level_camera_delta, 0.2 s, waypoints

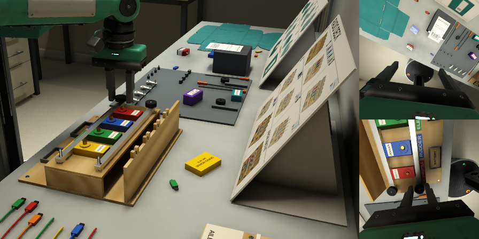R -123 355 860, 0 100 0, -97 0 22, 32. L 35 113 1408, 0 100 0, 0 0 -100, 110. Base. Camera 431, 1 43 90, 100 -3 0

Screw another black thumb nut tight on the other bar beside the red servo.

R500499501500440500508 L500500500500500500500 B500500500
